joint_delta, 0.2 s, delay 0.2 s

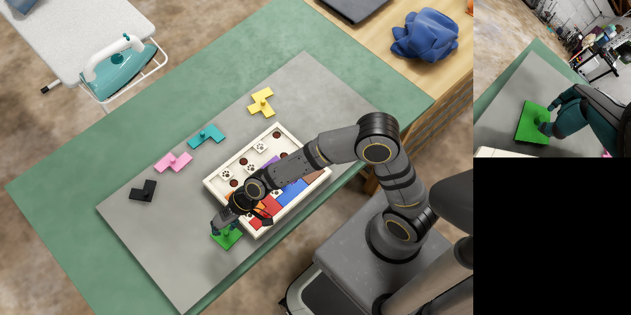R joints -4 27 36 116 27 13 -62, 378 320 55, 0 0 -100, 35 94 0, 14, tips 13 20 104, 13 58 106, 5 36 62. Torso joints 563. Base. Camera 4 559 1323, 36 -29 -89, -66 -75 -3

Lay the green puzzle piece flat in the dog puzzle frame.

R507533507503496471485494t500504500i500494499m500500500 B500500500
